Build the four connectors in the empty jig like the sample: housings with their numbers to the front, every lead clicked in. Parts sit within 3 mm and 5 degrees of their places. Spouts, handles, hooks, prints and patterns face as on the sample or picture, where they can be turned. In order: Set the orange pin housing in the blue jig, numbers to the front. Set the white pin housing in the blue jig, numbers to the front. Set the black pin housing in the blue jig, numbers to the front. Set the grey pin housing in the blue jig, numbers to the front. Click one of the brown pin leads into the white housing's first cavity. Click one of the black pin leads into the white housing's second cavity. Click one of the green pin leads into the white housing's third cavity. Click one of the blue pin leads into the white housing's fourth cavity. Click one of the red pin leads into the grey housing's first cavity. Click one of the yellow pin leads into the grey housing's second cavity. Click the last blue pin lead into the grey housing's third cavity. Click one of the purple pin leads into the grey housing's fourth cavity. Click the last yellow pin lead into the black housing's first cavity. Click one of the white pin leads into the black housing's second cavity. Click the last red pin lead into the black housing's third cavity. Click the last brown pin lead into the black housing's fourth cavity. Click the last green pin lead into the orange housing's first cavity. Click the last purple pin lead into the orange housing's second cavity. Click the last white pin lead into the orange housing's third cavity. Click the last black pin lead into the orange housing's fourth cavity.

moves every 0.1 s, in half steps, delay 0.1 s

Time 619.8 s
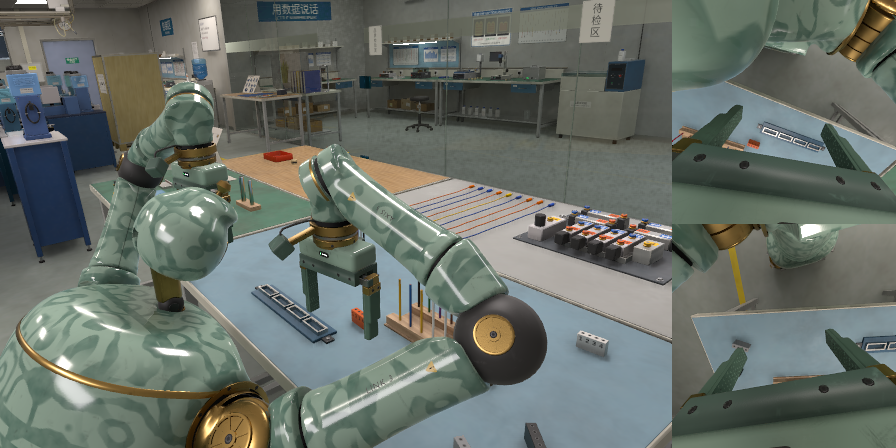C519 R495588407499600500428499570110e537567358 L438570454500600500428500570110e393547500

hold
R498496499 L498496499
R497488497e494488493 L497488497e495488495
R497478497e491476488 L497478497e490478492
R497470497502500499500e488466487 L495470495502500499500e487468489
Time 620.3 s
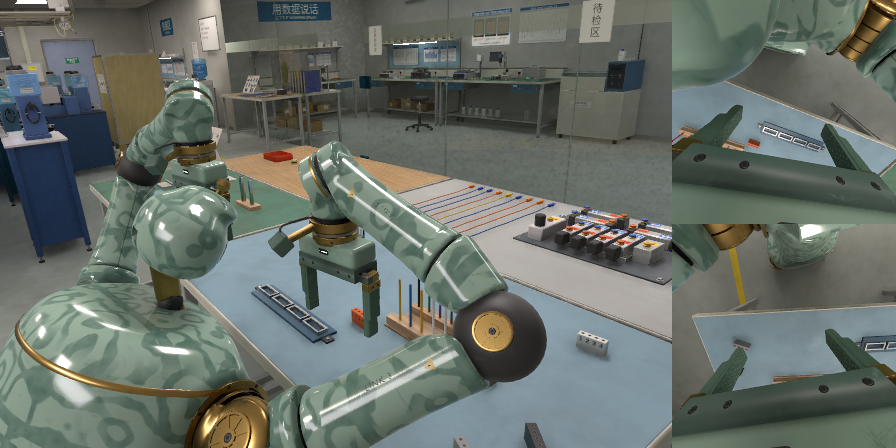C519 R494586407499600500429500570110e537565358 L438568454500600500428500570110e392546499

R497462497e486458485 L497464497e484460488
R497456497e483452484 L497456497e483454484
R498450499499500498500e479446485 L498448499499500498500e480452481
R499448498e480448487 L499446498e482452478
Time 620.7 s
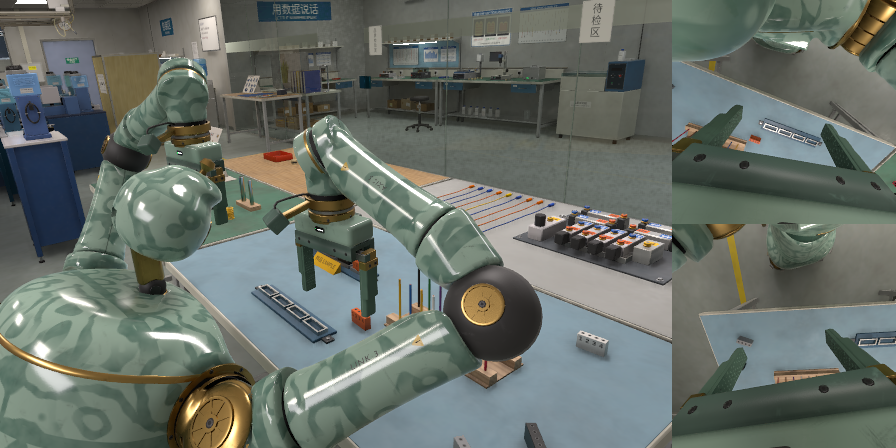C519 R494579406499600501428499570110e533556354 L437560453500600500428500570110e389537496

R499454498e484454486 L499454498e485456481
R500458500e486456487 L499460498e488458485
R498462501e489458489 L500464500e489460489
R498462499e488458487 L498462501e488458487
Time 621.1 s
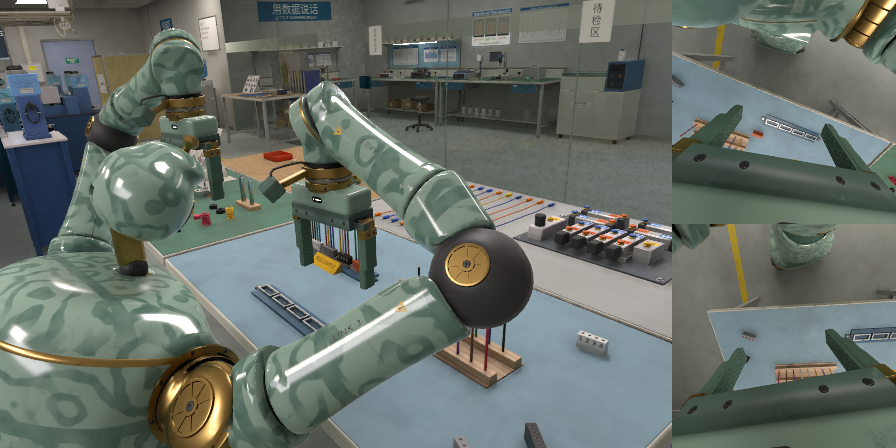C519 R494567406500600500429500570110e529545351 L437549453501600500428500570110e385527492

R499458498e486456487 L498458501e488456485
R499460498e487458489 L499458498e490458486
R500460500e487456489 L499458498e492458486
R500460500e487458489 L500462500e490458486
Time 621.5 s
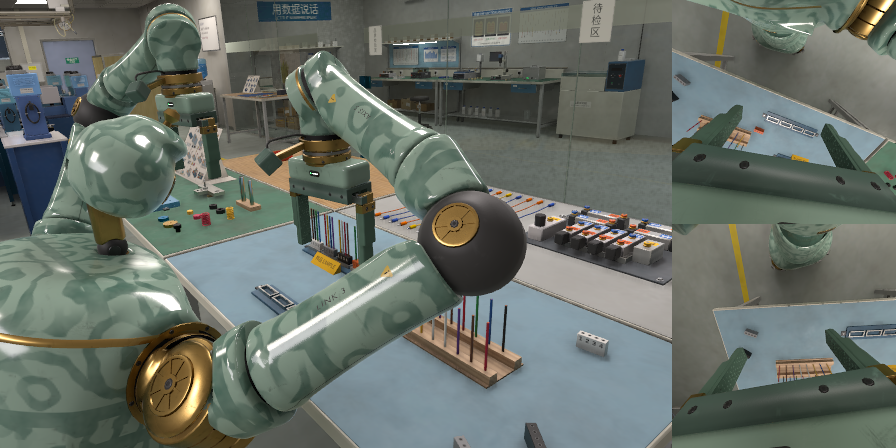C519 R494558406500600500429500570110e526535349 L437539453501600500428501570110e383517489

R498462501e487458491 L500462500e491458488
R498460501e487456491 L499458498e492458488
R500456500e487456491 L500458500e492456486
R499460498e489458491 L500462500e491458488
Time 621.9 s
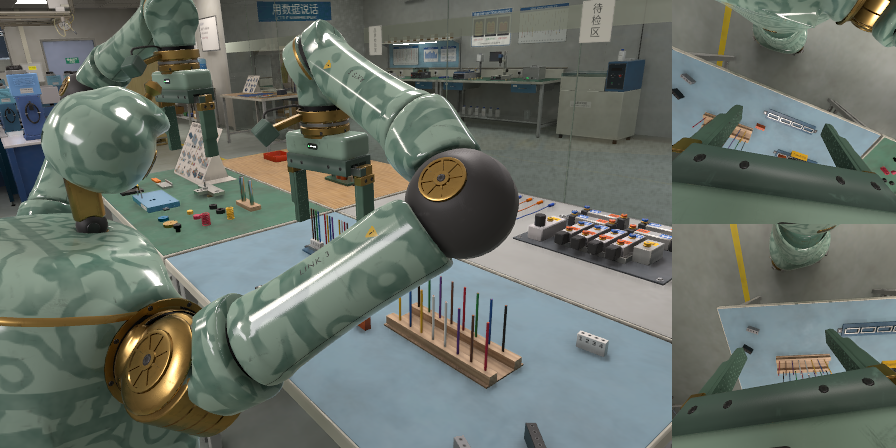C519 R494549407500600500429500570110e523525347 L437531453501600500428500570110e381508486

R499462498e489458491 L500460500e492458488
R500462500e487458491 L500460500e492458488
R501460502e488456493 L500460500e492458488
R500458500e488456493 L498460501e492458488
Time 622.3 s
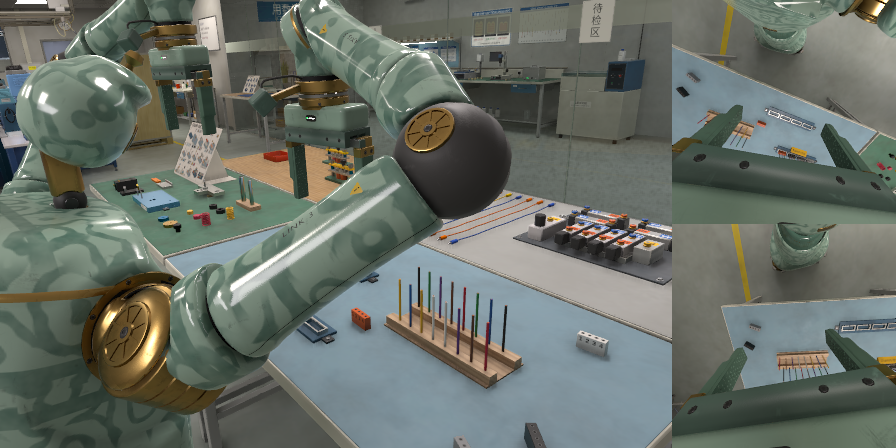C519 R494542407500600500429500570110e521516345 L437523453501600500428500570110e379499483

R500460500e490458492 L498460501e492458488
R500462500500500500500e490458494 L500462500500500500500e495460489
R500462500e490456494 L502460501e497458488
R500462500e490458494 L502462501e495458491
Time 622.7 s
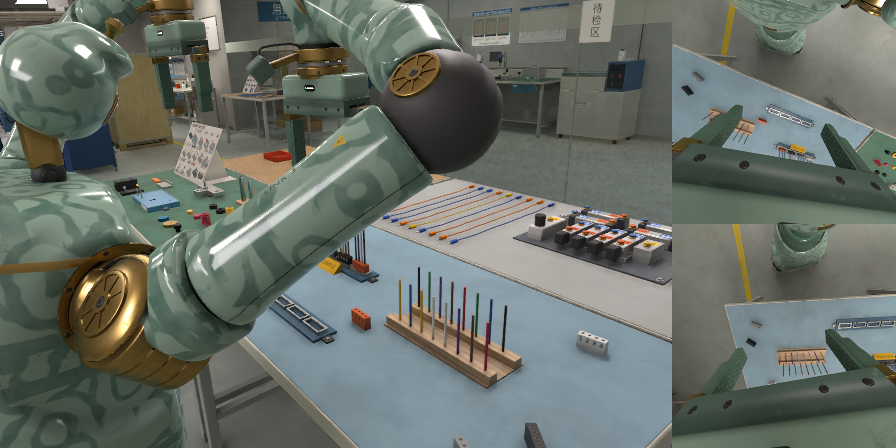C519 R494533407500600500429500570110e518506344 L437514453501600500428500570110e377489480

R501464502e492458494 L500464500500500500500e496460493
R500472500500500500500e495464495 L500472500e497466497
R502484499e497476497 L501482502e498476499
R502494501e498490499 Le498490499
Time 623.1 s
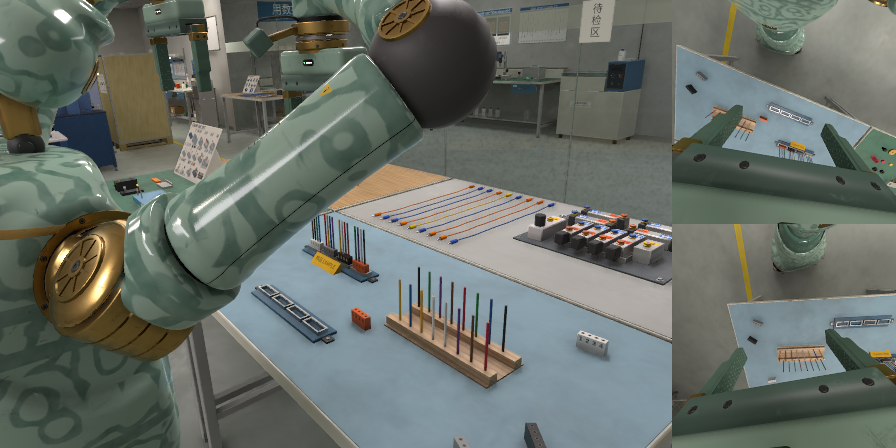C519 R494525407500600500429500570110e516497343 L438507453500600500428500570110e376481479

hold
R500496500500500500500 L500498500
R498496499
hold
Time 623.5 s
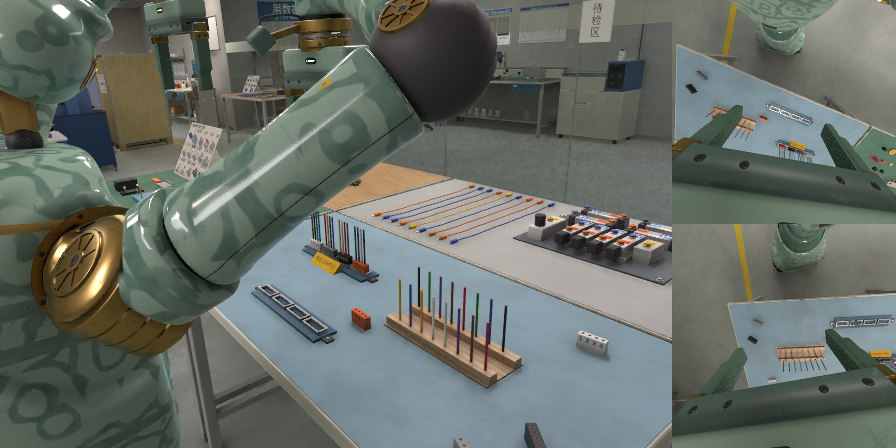C519 R495525407500600500429500570110e516496343 L438506454500600500428500570110e376480479

hold
B501499504
B505495514
B510491526
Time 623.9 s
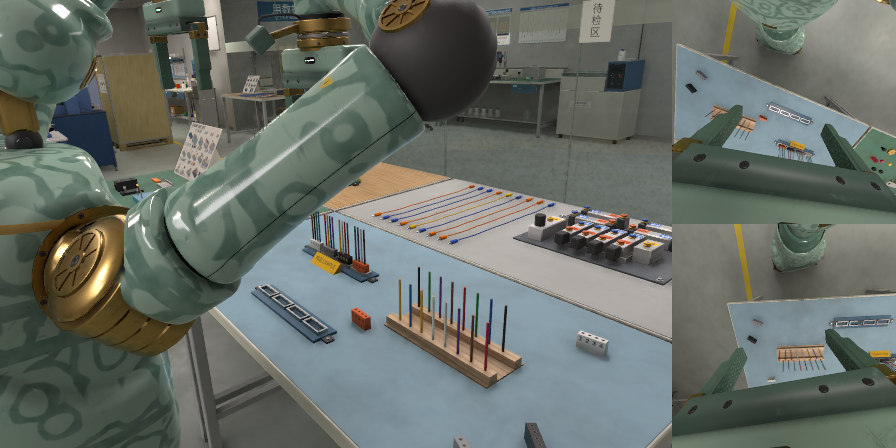C519 R495524408500600500428500569110e516496343 L438506454500600500428500569110e376480479

B514488538
B518485548
B522482556
B525479564
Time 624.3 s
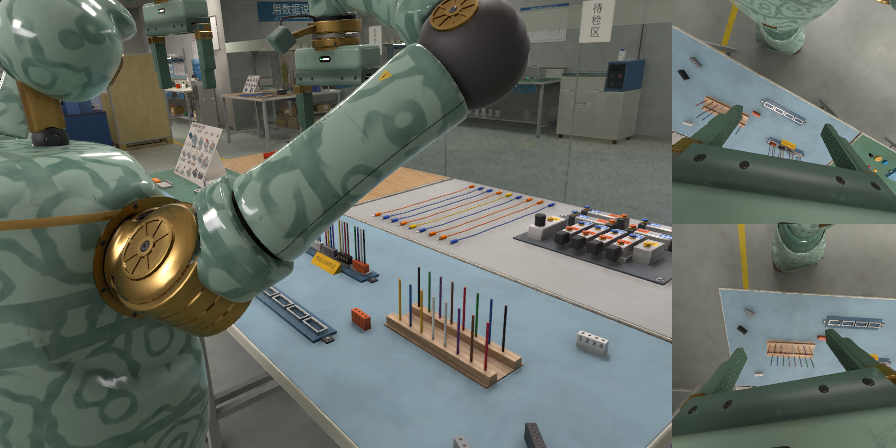C519 R499525421500600500420500560110e527496357 L436506460500600500419500559110e372480476

B526478569
B527478571
B527478571
B527478570
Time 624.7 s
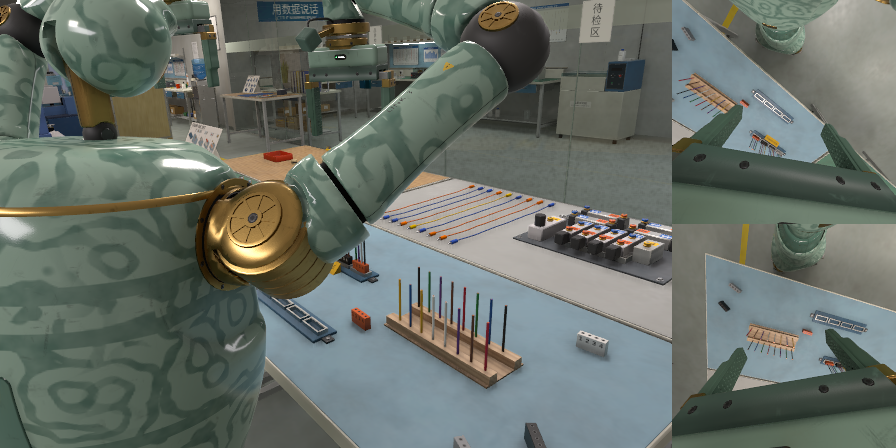C519 R502525444500600500409500541110e543496387 L433506468500600500409500541110e367480471

B525479565
B523481559
B520484551
B516487541
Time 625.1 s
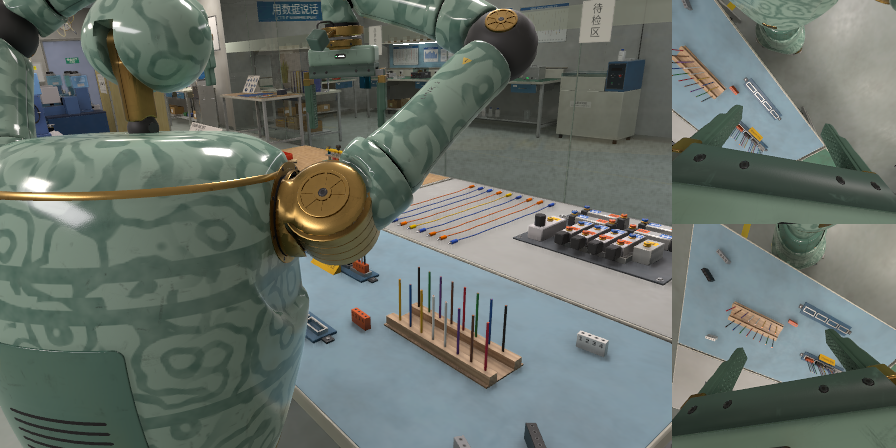C519 R501525464500600500403500524110e552496418 L429506475500600500403500524110e363480465

B511490530
B506494519
B502497507
hold
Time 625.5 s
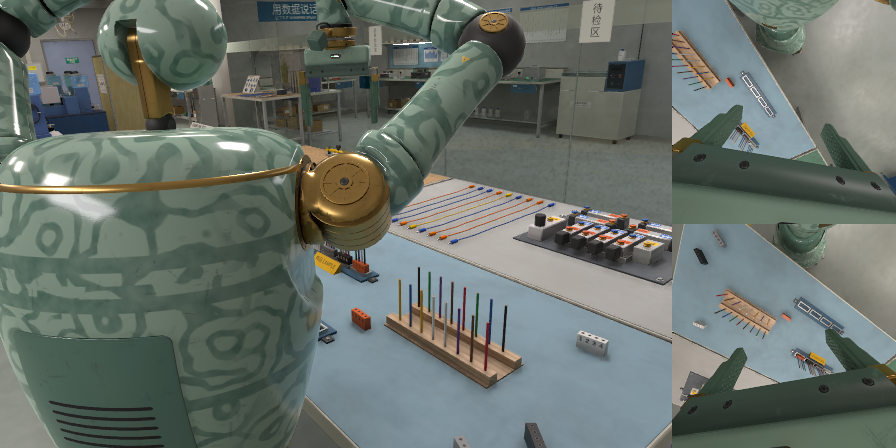C519 R499525474500600500401500514110e554496434 L426506479500600500401500514110e361480462

hold
hold
R500502500500502500460
R501520504500514500460
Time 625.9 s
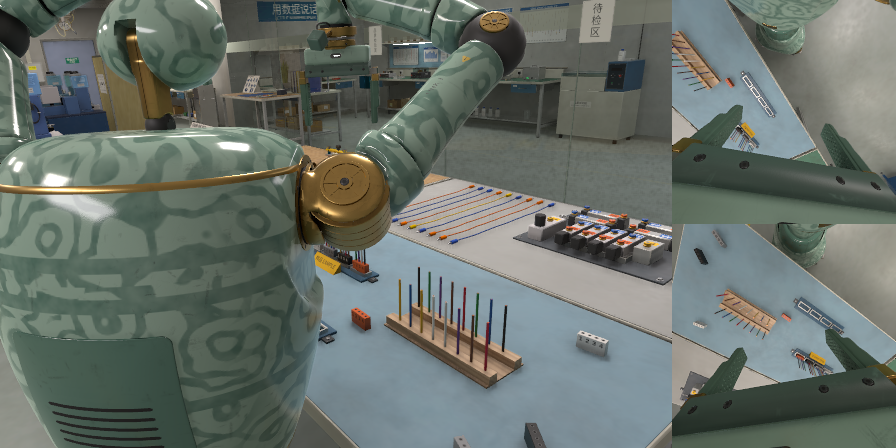C519 R499525474500600500401500515108e554496434 L426506478500600500401500514110e361480462

R502542508500528500460
R506568513500546500476
R507588519502562499500
R508600521501570502500
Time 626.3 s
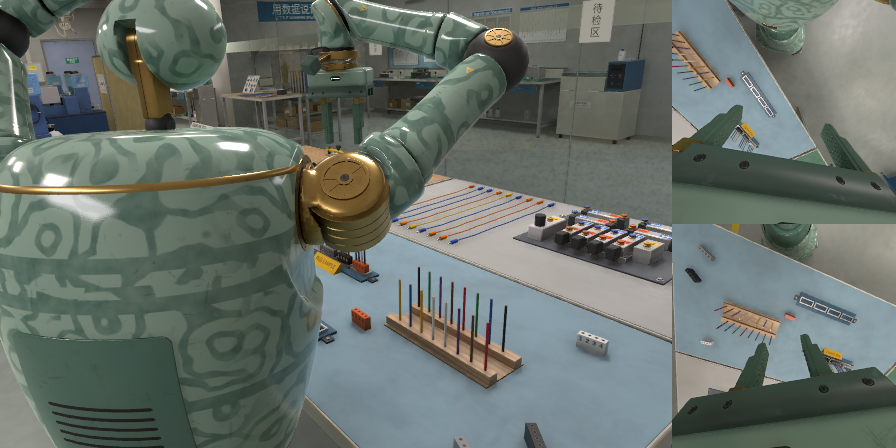C519 R500534476500600500407500535046e557501437 L426506478500600500401500514110e361480462

R507602519501572502500
R509602518502572499500
R508602521502572499500
R508602521501572502500
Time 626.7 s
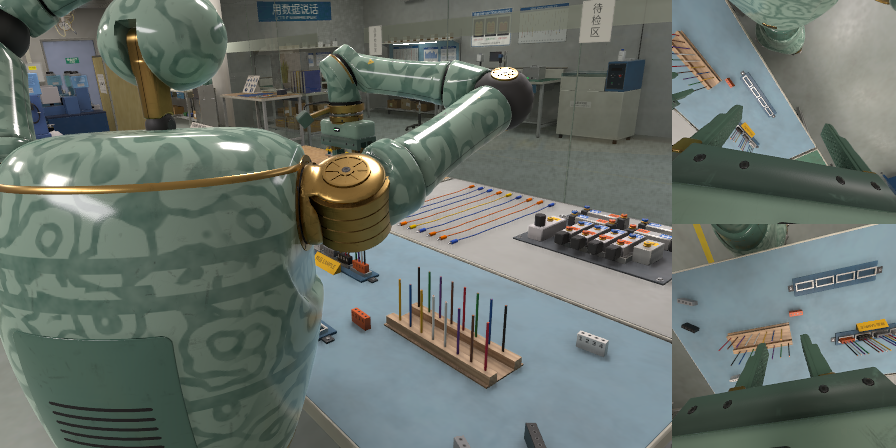C519 R502560482500600500445500583046e561515441 L426506478500600500401500514110e361480462

R508604521501572502500
R508604521500572500500
R508604521502574499500
R508602521502572499500
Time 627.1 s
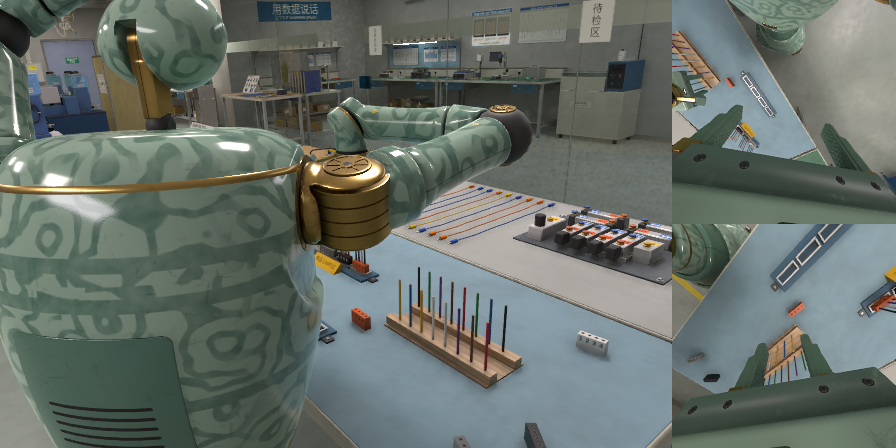C519 R504584487500600499497501600046e563530444 L426506478500600500401500514110e361480462

R510604520502574499500
R508602523502572499500
R508602523500572500500
R508602521500572500500
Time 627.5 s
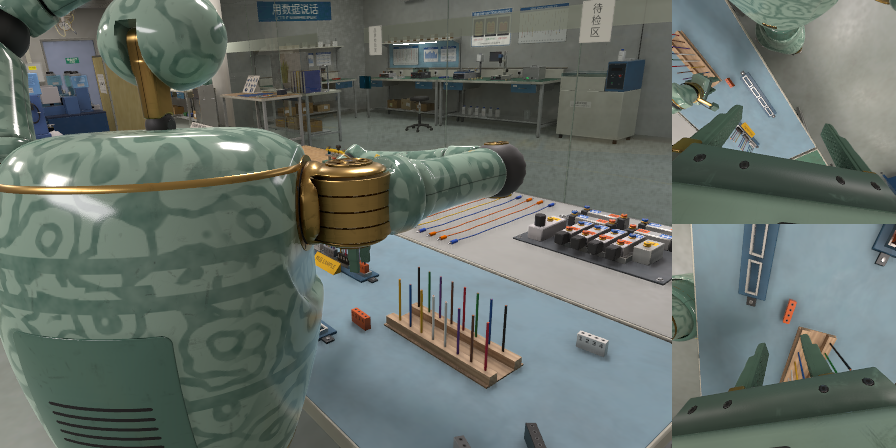C519 R506604491500600500545500590046e562544446 L426506478500600500401500514110e361480462

R507598519502566499500
R506584513502550499500
R502564506502530499500
R501540502502514499500
